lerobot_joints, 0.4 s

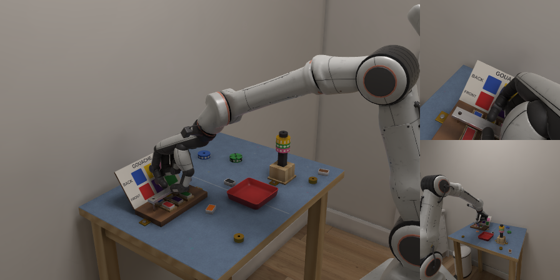R joints -17 13 103 9 31 -10, 654 253 53, -5 23 -97, 98 20 -1, 5, tips 24 46 155, 26 81 157, 9 64 89, -14 61 80, -31 59 72. Torso joints 340. Camera -340 874 739, 72 -56 -42, -62 -78 -3
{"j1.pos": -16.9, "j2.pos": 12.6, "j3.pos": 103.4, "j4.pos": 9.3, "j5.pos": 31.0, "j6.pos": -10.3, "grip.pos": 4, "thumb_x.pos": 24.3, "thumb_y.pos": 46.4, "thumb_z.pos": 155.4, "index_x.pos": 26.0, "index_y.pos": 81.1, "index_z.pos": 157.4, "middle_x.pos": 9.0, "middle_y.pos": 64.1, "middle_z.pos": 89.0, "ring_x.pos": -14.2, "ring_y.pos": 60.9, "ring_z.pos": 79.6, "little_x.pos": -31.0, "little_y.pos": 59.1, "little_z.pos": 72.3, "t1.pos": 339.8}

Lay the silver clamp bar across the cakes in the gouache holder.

{"j1.pos": -16.7, "j2.pos": 12.6, "j3.pos": 104.0, "j4.pos": 10.1, "j5.pos": 29.9, "j6.pos": -9.6, "grip.pos": 0, "thumb_x.pos": 25.4, "thumb_y.pos": 57.1, "thumb_z.pos": 150.9, "index_x.pos": 27.7, "index_y.pos": 71.1, "index_z.pos": 152.2, "middle_x.pos": 9.0, "middle_y.pos": 64.2, "middle_z.pos": 89.0, "ring_x.pos": -14.4, "ring_y.pos": 61.4, "ring_z.pos": 79.3, "little_x.pos": -30.3, "little_y.pos": 59.1, "little_z.pos": 72.3, "t1.pos": 339.8}
